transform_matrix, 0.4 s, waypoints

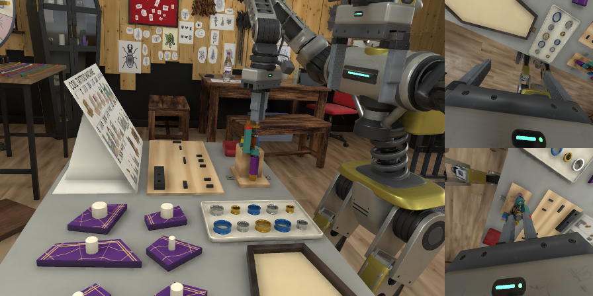R 311 -116 189, 0 1 -100, 87 49 1, 18. L 328 252 319, 0 0 -100, 0 -100 0, 110. Base. Camera 728 706 383, -35 -89 -30, -94 35 7
right matrix: -0.489 0.873 0.003 0.311 0.873 0.489 0.006 -0.116 0.004 0.005 -1.000 0.189; gripper: 0.018
left matrix: 1.000 0.000 0.001 0.328 0.000 -1.000 0.000 0.252 0.001 0.000 -1.000 0.319; gripper: 0.110
base: 0.000 0.000 0.000

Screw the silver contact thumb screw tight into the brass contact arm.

right matrix: -0.489 0.872 0.003 0.311 0.872 0.489 0.006 -0.116 0.004 0.005 -1.000 0.189; gripper: 0.000
